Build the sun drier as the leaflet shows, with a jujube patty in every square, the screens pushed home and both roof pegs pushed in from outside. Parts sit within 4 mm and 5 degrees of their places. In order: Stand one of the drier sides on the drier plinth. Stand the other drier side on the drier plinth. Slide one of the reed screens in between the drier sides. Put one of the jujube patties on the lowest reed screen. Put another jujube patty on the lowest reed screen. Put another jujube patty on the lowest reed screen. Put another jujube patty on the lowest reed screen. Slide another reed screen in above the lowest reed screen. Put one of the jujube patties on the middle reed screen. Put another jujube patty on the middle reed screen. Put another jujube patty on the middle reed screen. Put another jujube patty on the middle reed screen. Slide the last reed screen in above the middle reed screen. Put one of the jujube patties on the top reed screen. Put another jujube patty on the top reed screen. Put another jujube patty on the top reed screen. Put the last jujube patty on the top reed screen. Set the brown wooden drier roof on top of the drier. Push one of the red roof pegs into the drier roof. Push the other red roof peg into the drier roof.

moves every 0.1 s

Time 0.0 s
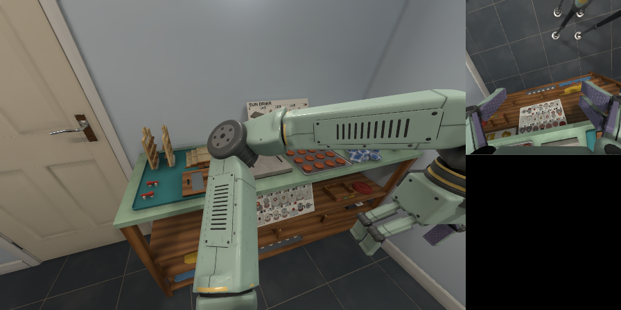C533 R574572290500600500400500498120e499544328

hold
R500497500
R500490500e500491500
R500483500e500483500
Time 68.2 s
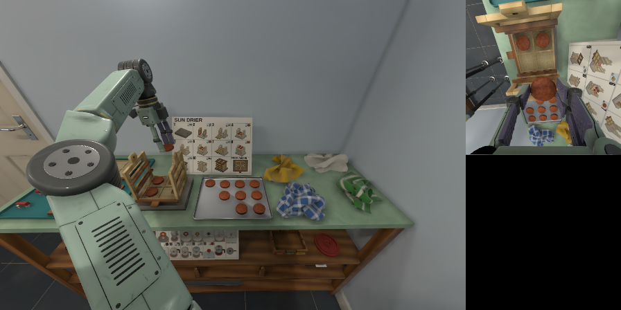C533 R433572382513599498511501599047e438541299

R489548506501486501500
R495553503
R499554501
R500554500500500500500
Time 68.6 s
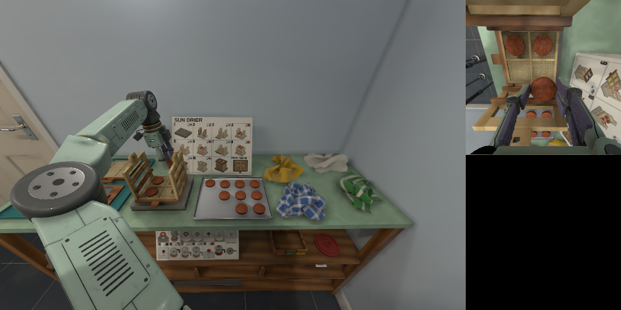C533 R430597384512599500498500600047e430550295

R500550500
R500544500
R500534500
R500524499
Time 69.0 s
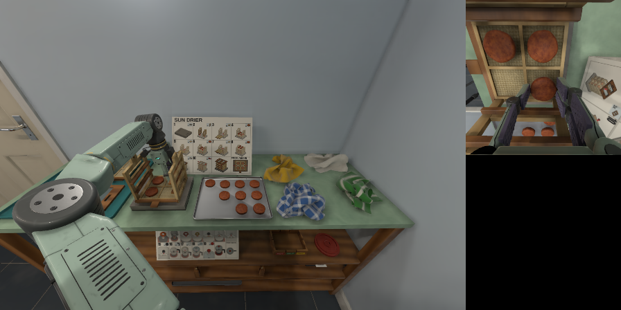C533 R430614384512599500498500600047e426558294

R500513500
R500505500
hold
hold
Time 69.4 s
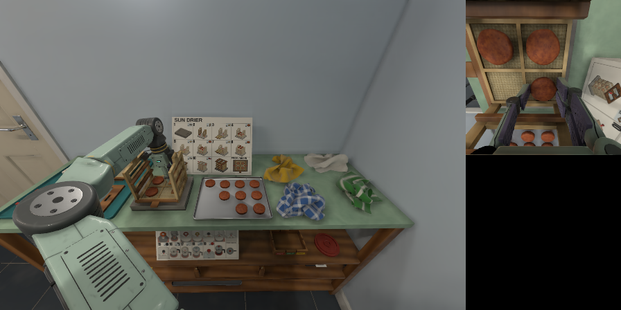C533 R430617384512599500498500600047e425560294

R500500500500500500510
hold
hold
R500500501
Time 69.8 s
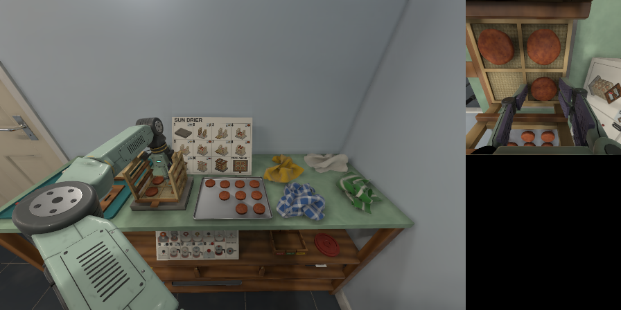C533 R430617384512599500498500600057e425560294

R500498501
R500488500
R500475500
R500461500
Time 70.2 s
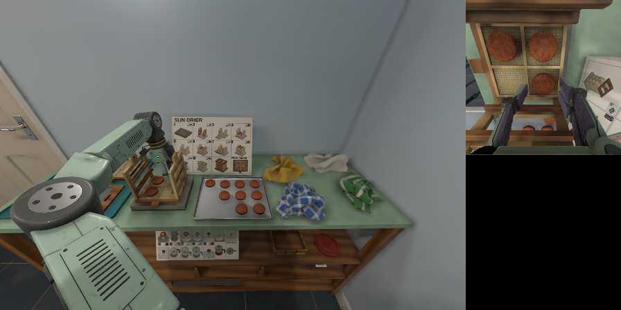C533 R430609384512599500498500600057e426557294

R500451500
R500447500
R502448500500501500500
R506455501500505500500
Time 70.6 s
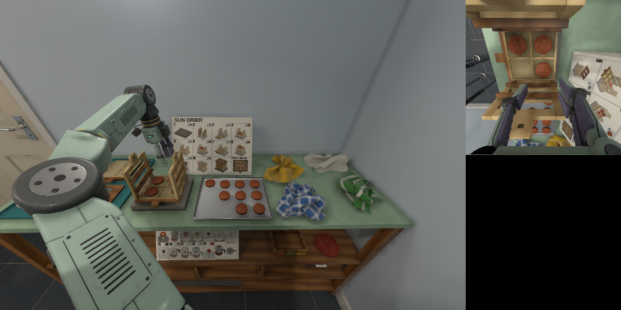C533 R430590384512599500499500600057e431548296

R511462502500511500500
R516470503500515500500
R519476504500517500500
R522480504499518500500
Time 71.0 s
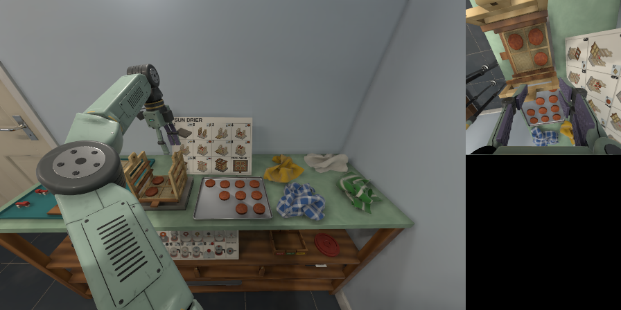C533 R437574386512599498522499598057e438543301

R525484505499519500500
R527492506500519500500
R528501505500518500500
R526510505500518500500
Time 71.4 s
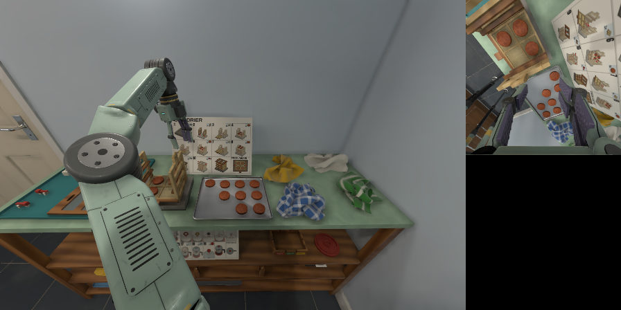C533 R449572388511599494548500588057e444542306

R523518505500518500500
R519523504500518500500
R516526503500519500500
R514528502500519500500
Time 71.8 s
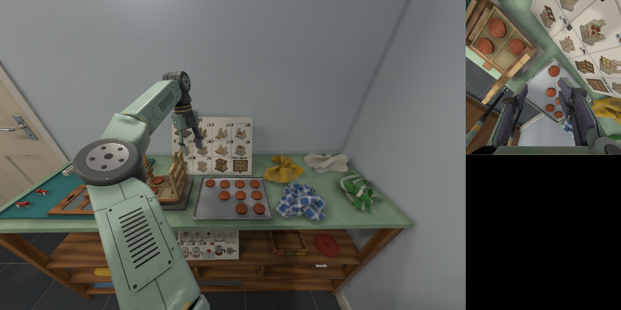C533 R457582389508599491571500571057e444545308

R512528502500518500500
R511528502500518500500
R511528502501518499500
R511528502500518499500
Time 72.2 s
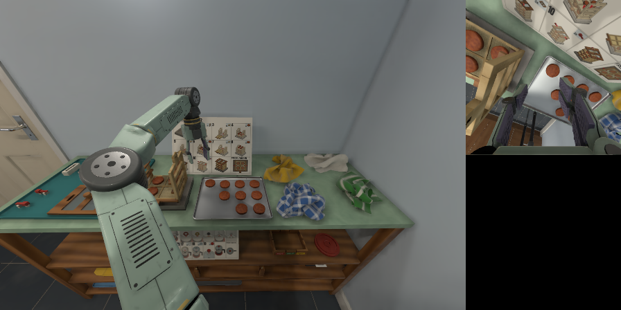C533 R462595390506599490587500549057e442551310

R512528502500518500500
R512528503500518500500
R512528502500519500500
R511528502500518500500
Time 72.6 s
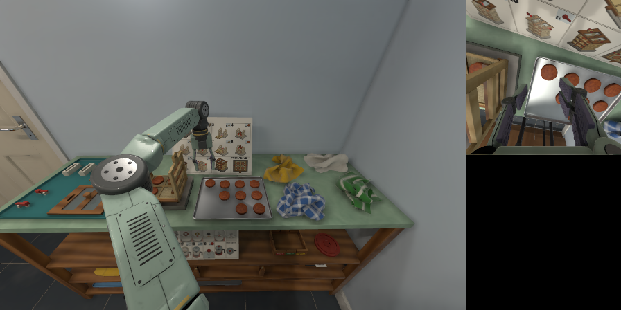C533 R467607391503599488597500523057e442557312

R511528502500518500500
R510524502501515500500
R508518502501512500500
R504510501500507500500
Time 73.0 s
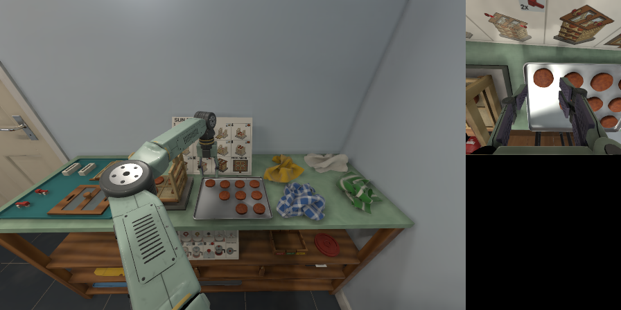C533 R471616392500599488600500502057e442562314

hold
hold
hold
R500513500
R500526500
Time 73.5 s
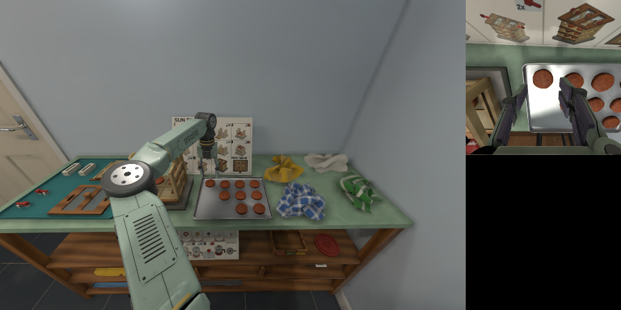C533 R471618392500599488600500502057e442563314

R499529500
R500521500
R500511500
hold
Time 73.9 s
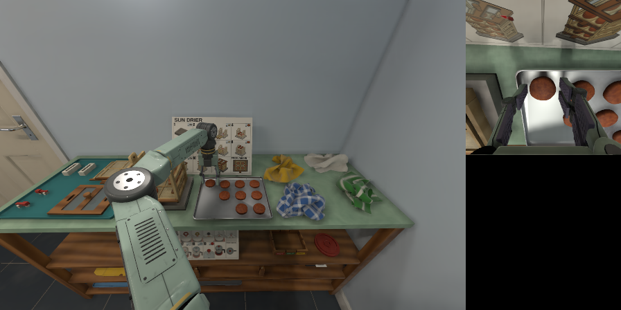C533 R471628392500599488600500502057e441568315

R500500500
hold
R500500500500500500488
hold
hold
